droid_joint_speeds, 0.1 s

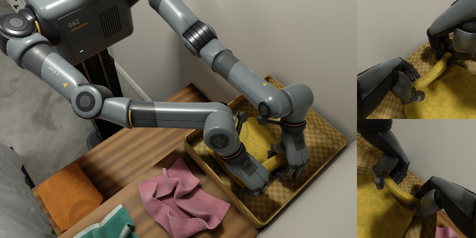R joints 77 6 -44 44 33 -62 42, 785 62 1243, 10 8 -99, 99 13 11, 3, tips 18 37 123, 24 56 125, 6 56 125, -13 49 121. L joints 71 16 -8 38 32 -73 3, 798 165 1224, -9 -14 -99, -98 21 6, 38, tips 17 -20 123, 26 -74 125, 6 -74 125, -15 -74 121. Torso joints 865. Base. Camera 826 -260 2010, -37 33 -87, 64 77 2

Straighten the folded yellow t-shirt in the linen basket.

[0.00, 0.00, 0.00, -0.01, 0.00, 0.00, 0.00, 1.00, 0.000, 0.000, 0.000, 0.000, 0.000, 0.000, 0.000, 0.000, 0.000, 0.000, 0.000, 0.000, -0.06, 0.00, 0.01, 0.08, -0.02, -0.02, 0.01, 0.65, 0.000, 0.000, 0.000, -0.001, 0.018, 0.000, 0.000, 0.022, 0.000, 0.000, 0.000, 0.000, 0.000, 0.000, 0.000, 0.00]
